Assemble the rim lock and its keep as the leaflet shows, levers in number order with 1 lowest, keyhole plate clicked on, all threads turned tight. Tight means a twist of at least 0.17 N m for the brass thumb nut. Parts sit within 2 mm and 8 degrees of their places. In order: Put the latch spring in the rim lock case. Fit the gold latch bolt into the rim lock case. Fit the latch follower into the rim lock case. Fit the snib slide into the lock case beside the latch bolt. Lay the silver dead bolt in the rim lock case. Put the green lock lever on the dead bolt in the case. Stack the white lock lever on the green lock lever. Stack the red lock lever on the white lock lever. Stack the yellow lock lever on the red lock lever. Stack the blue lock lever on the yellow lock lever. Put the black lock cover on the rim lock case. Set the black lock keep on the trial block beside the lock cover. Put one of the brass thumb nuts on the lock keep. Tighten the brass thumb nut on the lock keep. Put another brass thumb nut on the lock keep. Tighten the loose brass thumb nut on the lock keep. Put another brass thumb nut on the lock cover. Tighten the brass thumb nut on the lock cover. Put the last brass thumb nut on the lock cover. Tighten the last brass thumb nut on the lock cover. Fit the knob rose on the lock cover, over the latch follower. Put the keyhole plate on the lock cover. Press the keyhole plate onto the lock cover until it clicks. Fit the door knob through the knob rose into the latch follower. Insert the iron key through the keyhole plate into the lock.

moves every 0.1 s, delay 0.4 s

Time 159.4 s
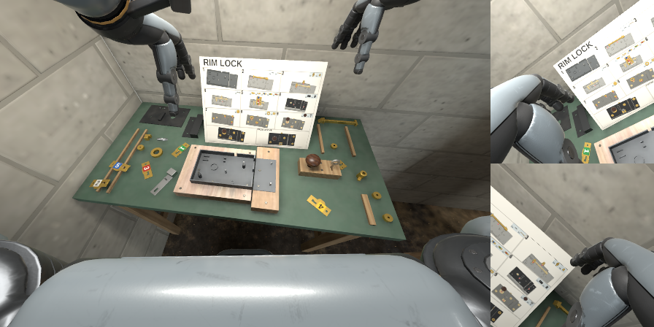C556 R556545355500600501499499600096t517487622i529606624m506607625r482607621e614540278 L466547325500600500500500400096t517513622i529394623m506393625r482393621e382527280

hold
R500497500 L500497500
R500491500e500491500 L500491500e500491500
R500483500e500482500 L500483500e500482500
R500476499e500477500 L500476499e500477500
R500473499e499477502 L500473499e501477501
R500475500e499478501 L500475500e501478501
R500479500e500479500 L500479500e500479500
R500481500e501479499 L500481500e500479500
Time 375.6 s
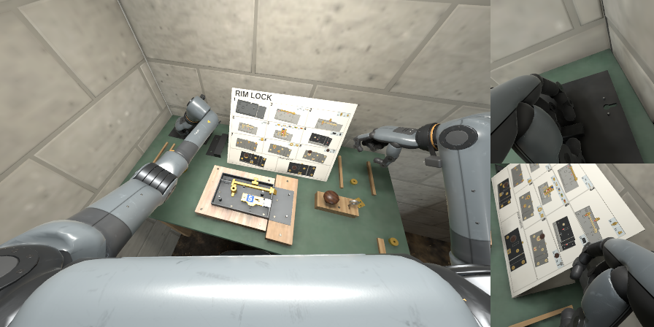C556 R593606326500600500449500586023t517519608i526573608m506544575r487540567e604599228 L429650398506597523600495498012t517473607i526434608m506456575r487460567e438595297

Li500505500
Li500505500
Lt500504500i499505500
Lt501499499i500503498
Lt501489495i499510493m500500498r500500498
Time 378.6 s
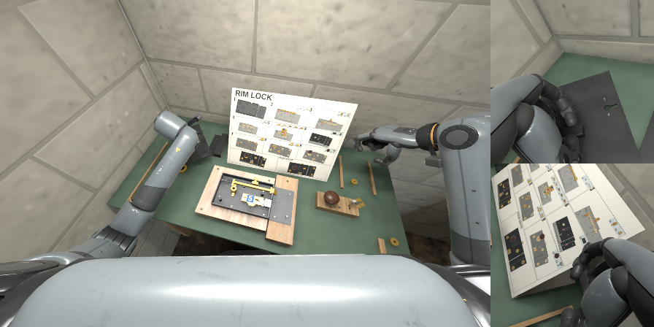C556 R593606325500600500449500586023t517519608i526573608m506544575r487540567e605599228 L437634366521597509562494422002t516468608i525444610m506455564r487458557e414613262

L518493471498525499500e484493484
L520493472498525499500
L522493473499526499500
L524492474499526500500
L525493475499526500500
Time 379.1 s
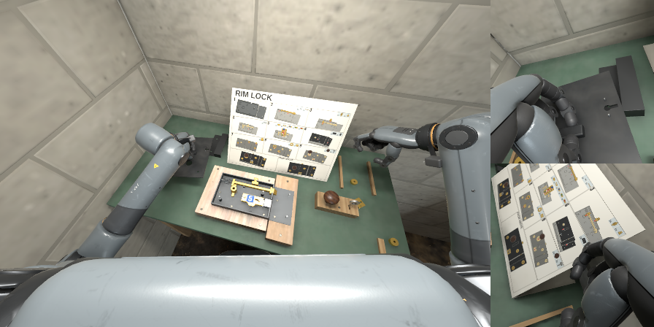C556 R593606325500600500449500586023t517519608i526573608m506544575r487540567e604599228 L445631348523597497519492402002t516468608i525444610m506455564r487458557e403611248

L526493477498526499500
L528493478498526499500t506479488i499521483r500499500
L529493480499525500500
L530493482499525500500
L531493482499525500500
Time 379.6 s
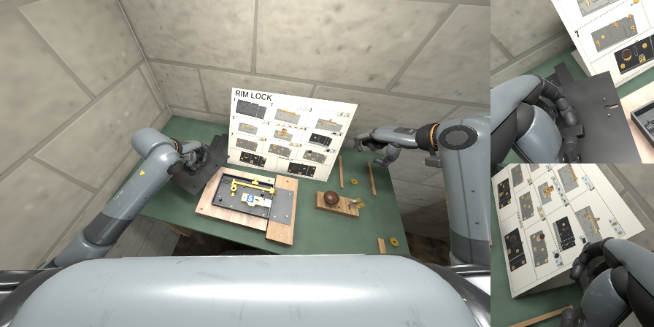C556 R593606325500600500449500586023t517519608i526573608m506544575r487540567e604599228 L458628334518597485471491405002t516468608i525444610m506455564r487458557e397607244

L531493483499526500500
L532493484499526500500
L532493485499525500500
L533493484499525500500
L532494484499525500500
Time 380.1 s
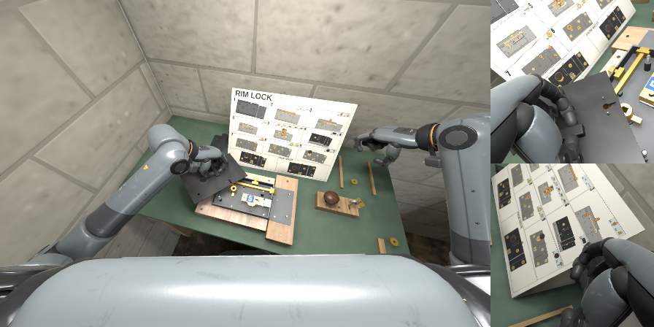C556 R593606325500600500449500586023t517519608i526573608m506544575r487540567e604599228 L472626324509597479434490426002t517468608i525444610m506455564r486457557e395604252

L532496484500525500500
L530503485500525500500
L526508486500523500500
L515507492499514500500
L505503497
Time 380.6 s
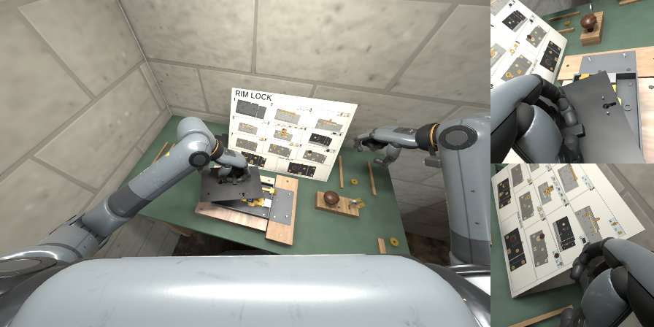C556 R593606325500600500449500586023t517519608i526573608m506544575r487540567e604599228 L491623313495597477405488471002t517468608i525444610m506455564r486457557e401603267

L500500499500500500500
hold
hold
hold
L500497499501502494500
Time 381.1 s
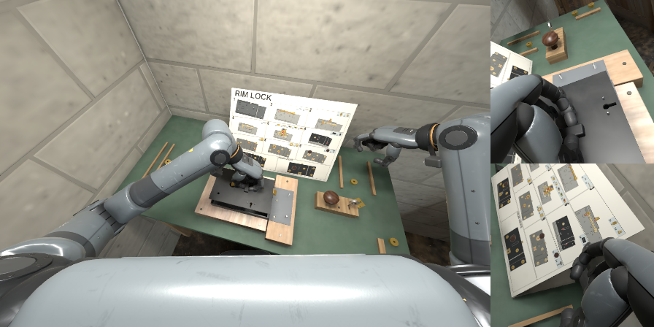C556 R593606325500600500449500586023t517519608i526573608m506544575r487540567e604599228 L499627309489597478401488497002t517468608i525444610m506455564r486457557e408603276

L499497498502504488500
L499502498502503491500
L499506499
L500505500
hold
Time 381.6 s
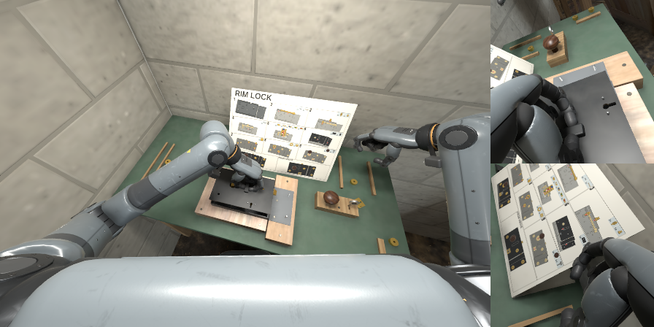C556 R593606325499600500449500586023t517519608i526573608m506544575r487540567e604599228 L499627308494598480400494499002t517468608i525444610m506455564r486457557e407603274

hold
hold
hold
hold
hold
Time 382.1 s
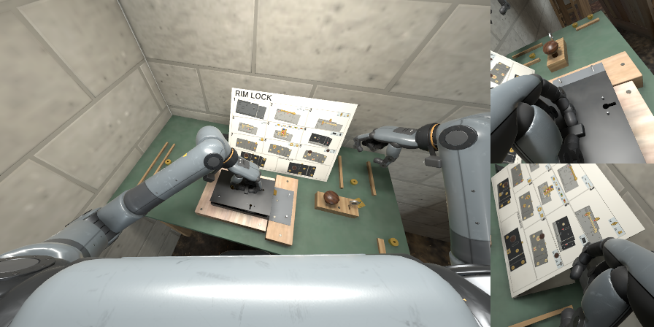C556 R593606325499600500449500586023t517519608i526573608m506544575r487540567e604599228 L499629308499598481400500501002t517468608i525444610m506455564r486457557e405605270

L500500499500501499500
L500501499
L500502499
L500503500
L500503500
L500503500
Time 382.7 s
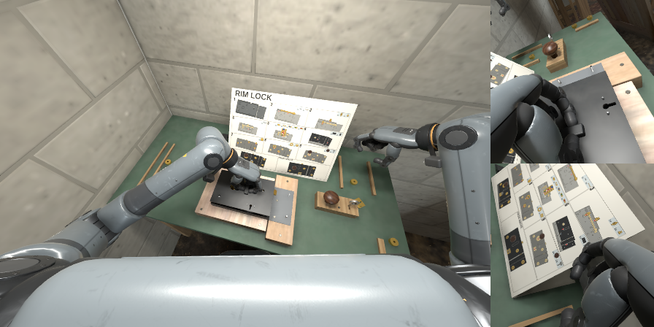C556 R593606325499600500449500586023t517519608i526573608m506544575r487540567e604599228 L500630308500598481400500502002t517468608i525444610m506455564r486457557e405605270

L500503500
L500503499
L500502499
L500501500
L500500500
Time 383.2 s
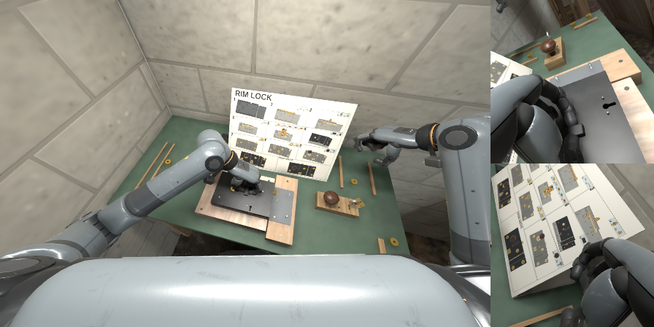C556 R593606325500600500449500586023t517519608i526573608m506544575r487540567e604599228 L500633308500598481400501502002t517468608i525444610m506455564r486457557e405605269

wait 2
L500500499t503489495i499512493
Lt500501500i500501500
Li500499500
Lt500502500i500498500
Lt500502500i500497500
Lt500502500i500497500
Lt501505500i501493500m500501504r500501504
Lt500503499m500500506r500501505
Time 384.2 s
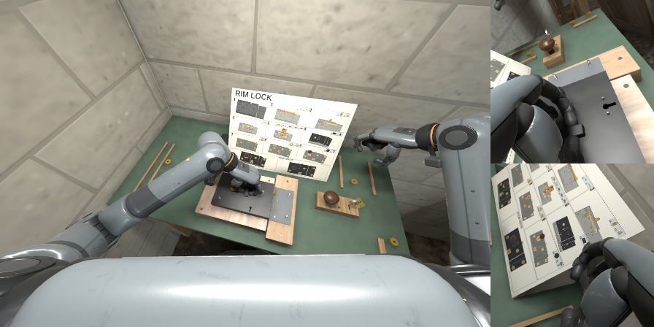C556 R593606325500600500449500586023t517519608i526573608m506544575r487540567e604599228 L500634308500598481400501502004t517469608i525443610m506455564r486457557e405606269

Lt500501500i500496499m500500506r500501505
Lt500498500m500500506r500501505
L499495500m500501505r500501504
L500485501r500501503
L500483501m500500502r500501502
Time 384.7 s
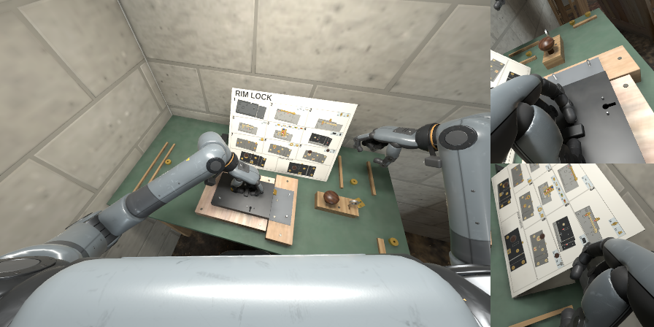C556 R593606325500600500449500586023t517519608i526573608m506544575r487540567e604599228 L500634308500598481400500502012t517474608i525436610m506456567r487458560e405606269

L500491500
hold
hold
L486501508500500498500t500504500i500497500e494500493
L470501516501500497500t500509501i501492500
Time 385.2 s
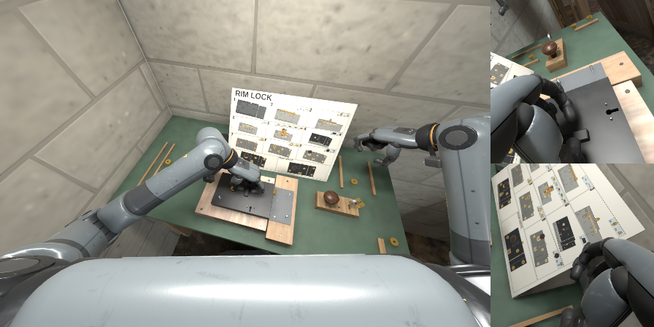C556 R593606325500600500449500586023t517519608i526573608m506544575r487540567e604599228 L500629308500598481400500502011t517472608i526435609m506456574r487460566e405605270

L459501521502500496500t500510501i501491500
L454501524502501495500t500506500
L454502528502501495500
L457502531502500496500
L461502536503500496500
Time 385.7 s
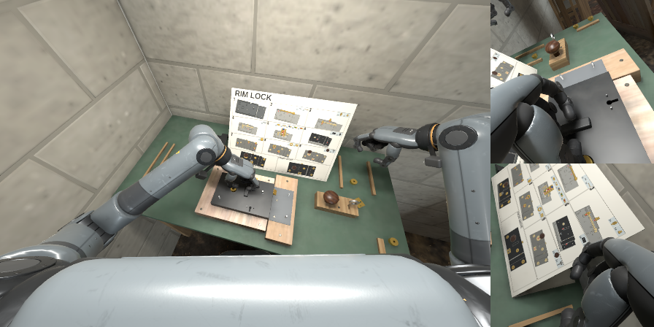C556 R593606325499600500449500586023t517519608i526573608m506544575r487540567e604599228 L493629312502598482400503502016t517476608i526431609m506456575r487460566e402604268

L466502541503500496500
L474502546502500496500
L483502550502500496500
L491501552503500496500
L497501552503500496500
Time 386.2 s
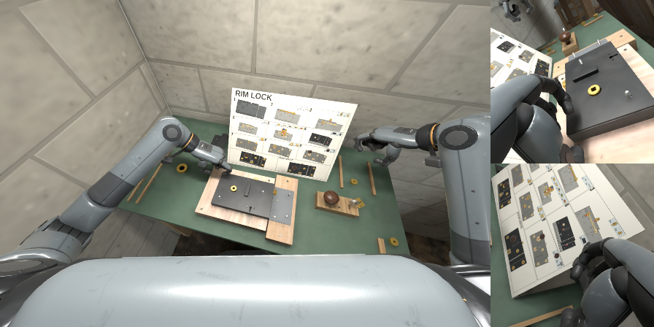C556 R593606326499600500449500586023t517519608i526573608m506544575r487540567e604599228 L470630328511598487401512503025t517482608i527425609m506456575r487460566e394599265

L501502552503500496500
L503502550503500496500
L504501543503500497500
L503501534502500498500
L502501519
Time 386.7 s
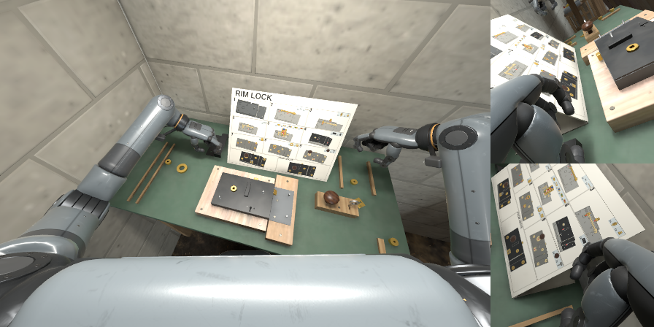C556 R593606325500600500449500586023t517519608i526573608m506544575r487540567e604599228 L462631355520598490402520504025t517482608i527425609m506456575r487460566e402595281

L501500506
hold
hold
L501507499501501500500
L505514498502501501500
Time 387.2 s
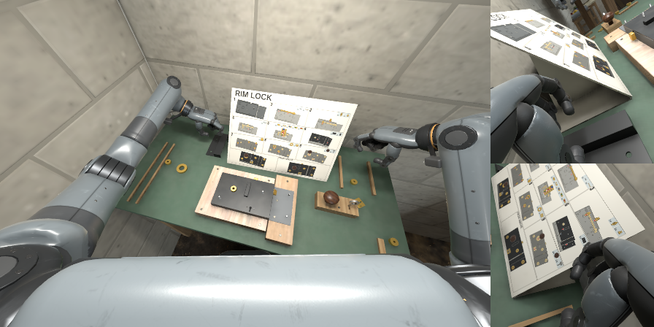C556 R593606325500600500449500586023t517519608i526573608m506544575r487540567e604599228 L464632375525596492404526505025t517482608i527425609m506456575r487460566e415586297

L511518497
L515518496
L513517496
L508515497
L504513499
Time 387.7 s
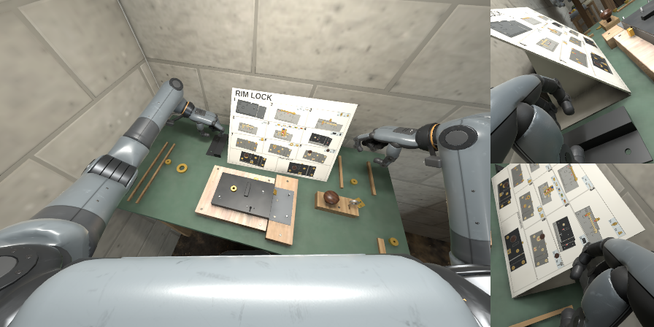C556 R593606325500600500449500586023t517519608i526573608m506544575r487540567e604599228 L465635375524597494403525506025t517482608i527425609m506456575r487460566e416587297

L501511500
L500507500
L500502500
hold
hold
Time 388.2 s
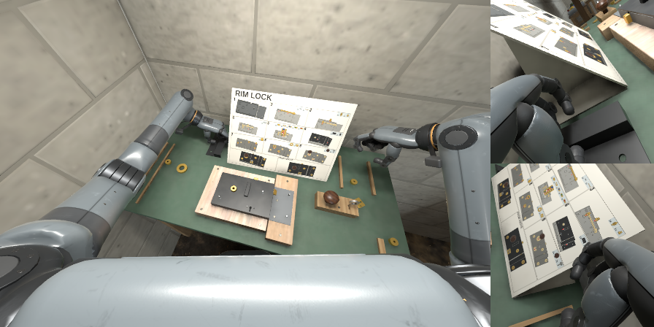C556 R593606325500600500449500586023t517519608i526573608m506544575r487540567e604599228 L471644374524597494403524507025t517482608i527425609m506456575r487460566e420590296

Lt500497500i500503500
Lt500495500i500505500
Li500505500
Li500505500
Lt500498500i500500499
Li500499500
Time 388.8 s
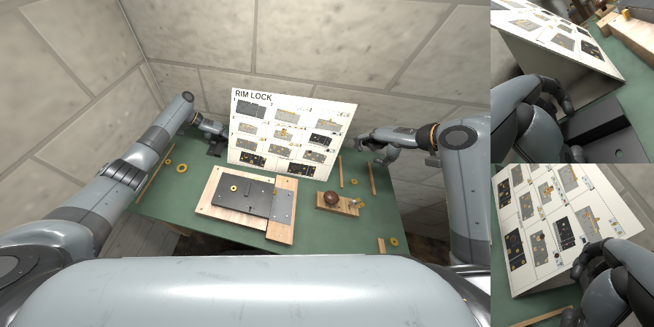C556 R593606325500600500449500586023t517519608i526573608m506544575r487540567e604599228 L471646374524597495403524507024t517481608i526426609m506456575r487460566e420590297

Lt500498500
Lt500497499
Lt500497500
Lt500497500
hold
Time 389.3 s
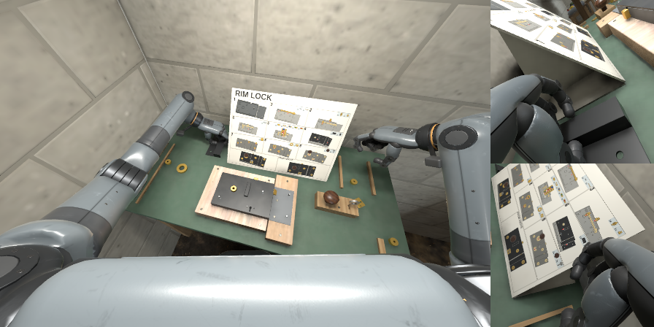C556 R593606325500600500449500586023t517519608i526573608m506544575r487540567e604599228 L471646374524597494403524507017t517476608i526429609m506456575r487460566e421590296

Lt500501499i500503499
Lt500495497i499509496m500500498r500500498
Lt502487494i499515493m500500497r500500497
Lt502484494i499516492m500500497r500500497
Lt502482493i498517492m500500497r500500497
Li498518491m500500497r500500497
Lt502482493m500500497r500500497
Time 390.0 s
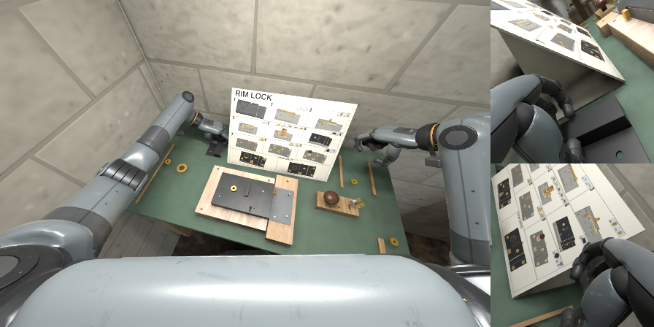C556 R593606325500600500449500586023t517519608i526573608m506544575r487540567e604599228 L471646374524597494403524507014t517474607i526431609m506456573r487460565e420590296

Lt503481492i499519490m500500497r500500497
Lm500500497
L499496500t503480492i499520490m500500497r500499498
L498492500501500500500t503480491m500500497r500499498
L495489501m500500497
L491488502
